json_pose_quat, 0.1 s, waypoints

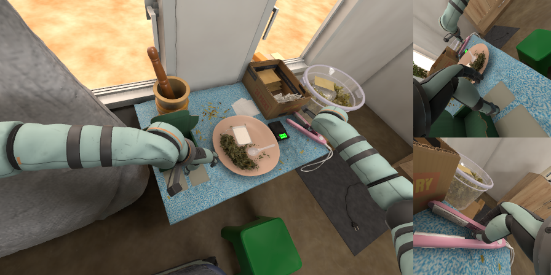R 582 -632 17, 18 -9 -98, 14 -98 12, 5, tips 15 26 104, 13 49 105, 5 38 53. L 499 -124 60, -1 0 -100, -15 99 0, 67, tips 13 1 105, 18 -79 105, 4 -79 106. Base. Head -17 30. Camera 342 -29 534, 46 -26 -85, -25 -96 15
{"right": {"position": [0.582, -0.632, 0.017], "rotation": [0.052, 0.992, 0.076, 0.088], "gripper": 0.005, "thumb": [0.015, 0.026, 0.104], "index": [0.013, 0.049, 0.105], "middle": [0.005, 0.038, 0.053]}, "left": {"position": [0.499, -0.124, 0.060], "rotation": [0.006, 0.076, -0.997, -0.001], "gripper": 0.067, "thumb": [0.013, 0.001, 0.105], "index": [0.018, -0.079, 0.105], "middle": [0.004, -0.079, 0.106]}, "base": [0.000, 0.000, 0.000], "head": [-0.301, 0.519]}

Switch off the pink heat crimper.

{"right": {"position": [0.581, -0.625, 0.015], "rotation": [0.044, 0.981, 0.163, 0.094], "gripper": 0.000, "thumb": [0.015, 0.038, 0.100], "index": [0.015, 0.038, 0.101]}, "left": {"position": [0.498, -0.124, 0.060], "thumb": [0.013, 0.000, 0.105], "index": [0.017, -0.079, 0.106]}, "base": [0.001, 0.000, 0.000], "head": [-0.292, 0.522]}
